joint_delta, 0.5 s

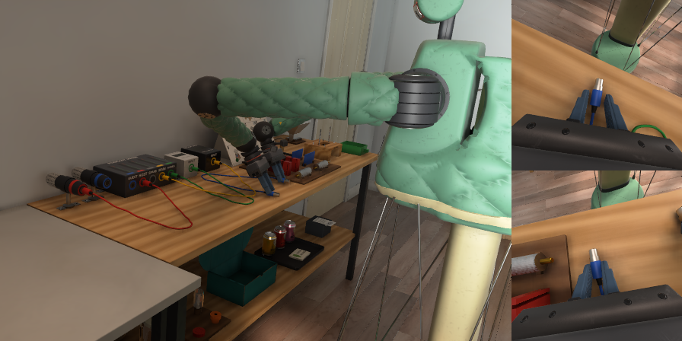R joints 85 50 -112 102 -75 84 -130, 635 -285 21, -51 2 -86, 4 100 1, 18. L joints 86 15 -114 94 120 -70 75, 603 -108 25, -56 -8 -83, -15 99 0, 29. Torso joints 700. Camera -132 1513 607, 43 -86 -28, -88 -46 9

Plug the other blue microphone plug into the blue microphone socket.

R500500500500500500500483 L497499496497496507497471
